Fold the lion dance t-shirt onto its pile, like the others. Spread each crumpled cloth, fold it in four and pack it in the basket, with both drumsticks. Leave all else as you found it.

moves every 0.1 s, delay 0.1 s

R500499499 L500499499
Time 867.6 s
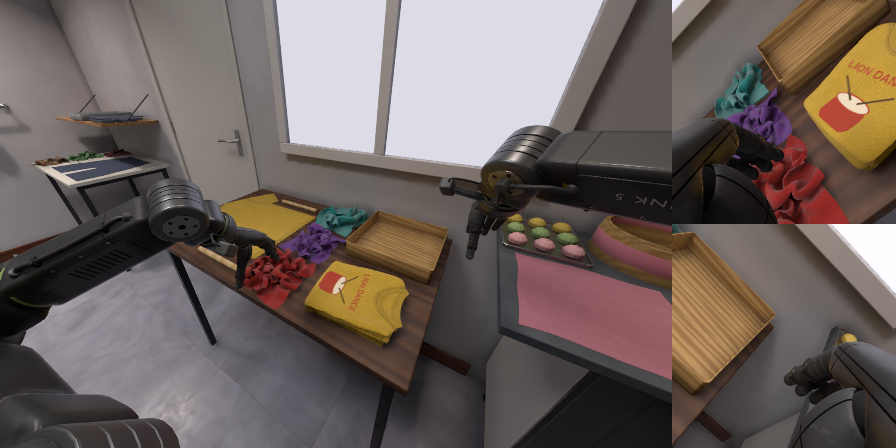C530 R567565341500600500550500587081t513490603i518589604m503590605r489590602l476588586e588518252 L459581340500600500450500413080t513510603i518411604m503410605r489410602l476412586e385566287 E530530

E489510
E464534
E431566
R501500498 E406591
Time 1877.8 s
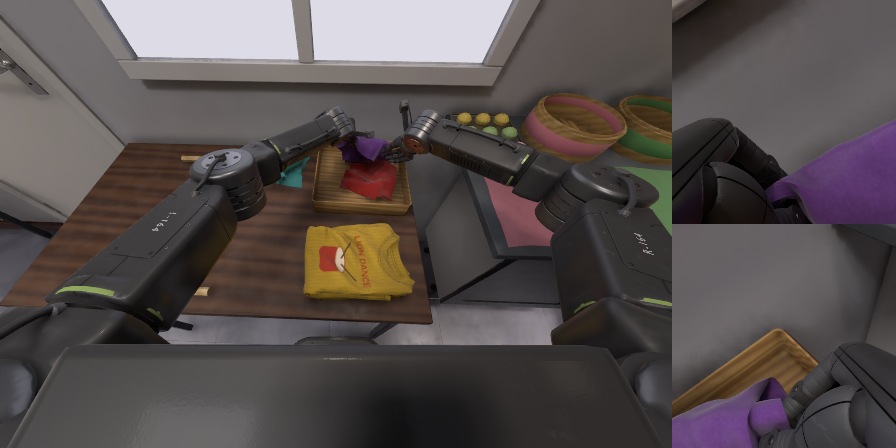C558 R538618386438568539577542548000t512531606i517542605m503541607r490538603l477540591e592568297 L513621399522595521496522403000t515469604i519456606m504457606r489461602l477460592e456571309 E500558

R498504485497504498500 L498509482
R498503487498503499500 L498506484497500499500
R499502490498502499500 L499503488
L499501492
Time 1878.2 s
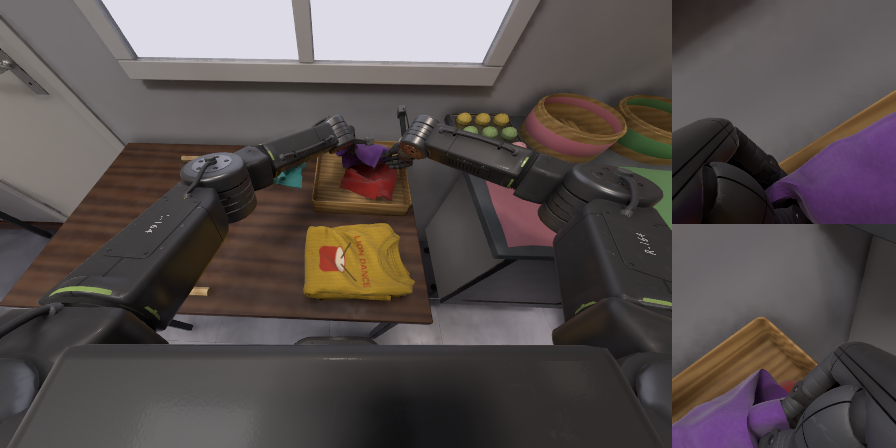C558 R538620382441570540580542543000t512531606i517542605m503541607r490538603l477540591e593568297 L513624394522596518496519402000t515469604i519456606m504457606r489461602l477460592e451572309 E500558

hold
hold
hold
hold
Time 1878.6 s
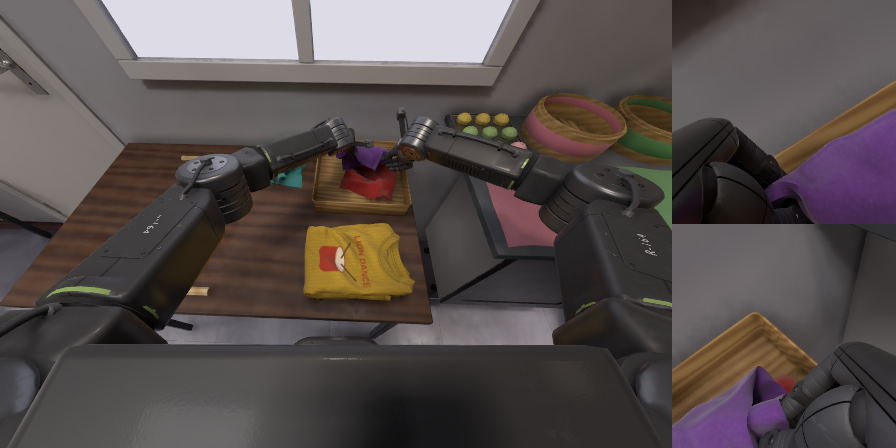C558 R538620381442571540580542542000t512531606i517542605m503541607r490538603l477540591e593568296 L513625393523596516496518402000t515469604i519456606m504457606r489461602l477460592e450573309 E500558

hold
L499499499
L499499500
L500499500
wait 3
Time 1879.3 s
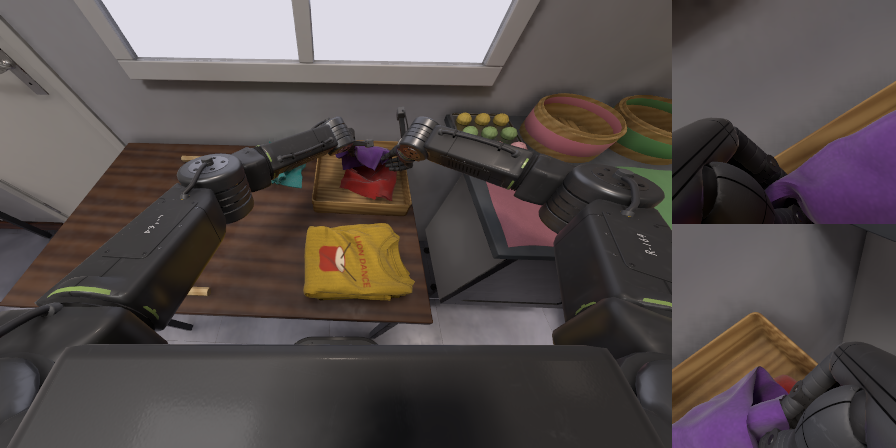C558 R538620381442571540580542542000t512531606i517542605m503541607r490538603l477540591e593568296 L513625393523596516496518402000t515469604i519456606m504457606r489461602l477460592e450573309 E500558

hold
R499498497 L499498498499500500500
R499496495 L499496497497501499500
R498494493 L499495497495501499500
R498493492 L499494496494501499500
R498494491 L499494496493500499500
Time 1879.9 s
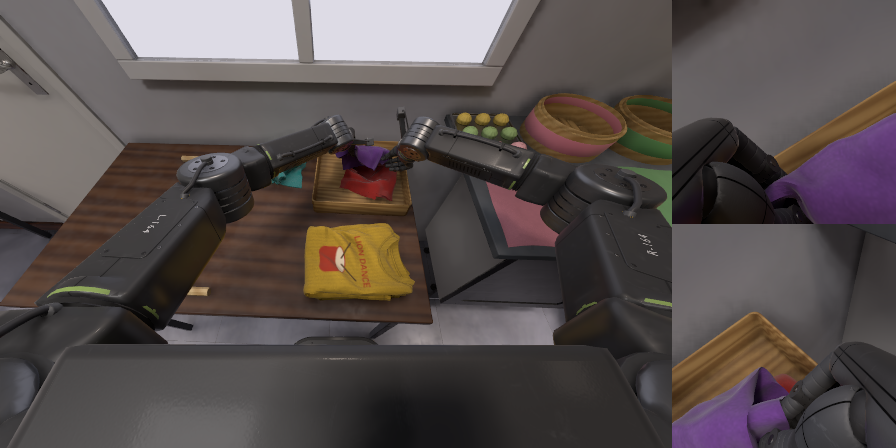C558 R538620380442571540580542542000t512531606i517542605m503541607r490538603l477540591e594568296 L513625393523596515496516401000t515469604i519456606m504457606r489461602l477460592e451572309 E500558

R497495490 L499494495492500499500
R497496488 L499494494492500499500
R497498487500501501500 L499495493491500499500
R497499486 L499496492491500499500
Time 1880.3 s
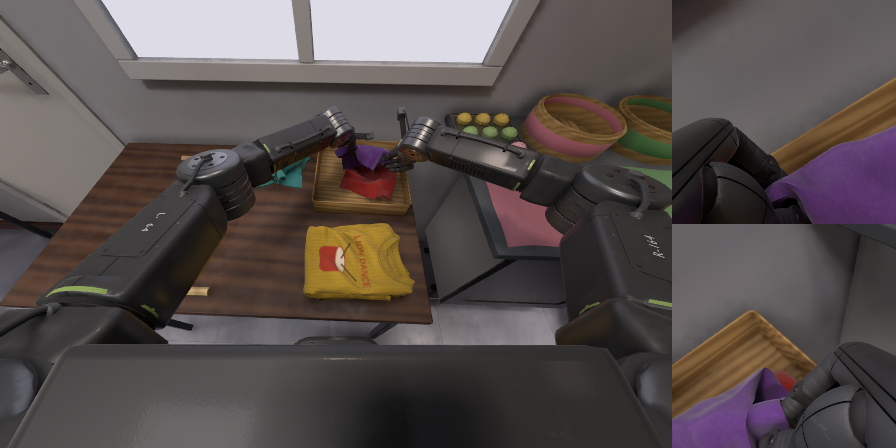C558 R538618378442571540580542542000t512531606i517542605m503541607r490538603l477540591e595567295 L513623392524597507496509400000t515469604i519456606m504457606r489461602l477460592e451571309 E500558

R497499485500502501500 L499497491490500499500
R497500485 L499498489490500499500
R497500484499502500500 L499498488490500499500
R497500485499502500500e503498498 L499498487490500499500t501475489
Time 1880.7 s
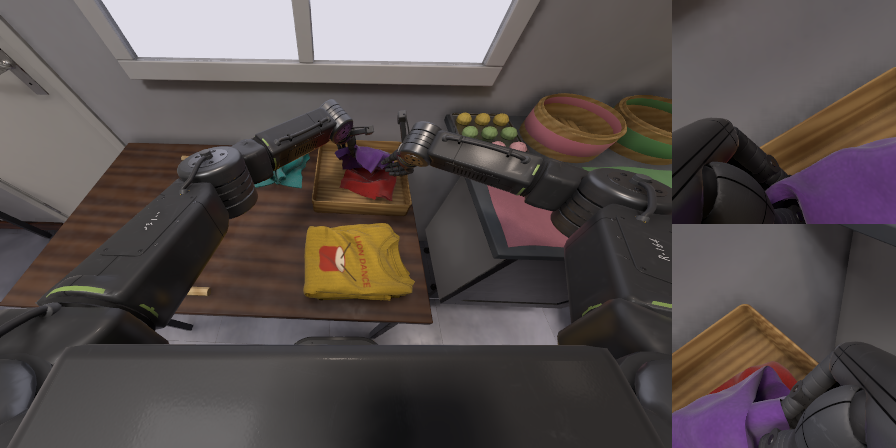C558 R537618373442570541581543540000t512531606i517542605m503541607r490538603l477540591e597568294 L513622389525597497496498400000t515469604i519456606m504457606r489461602l477460592e452570309 E500558

R498500485499502500500 L499498487490500500500
R498500486499502500500 L499499486490500500500
R498501486 L499499486491500500500
R498501487498502500500 L499500486492500500500
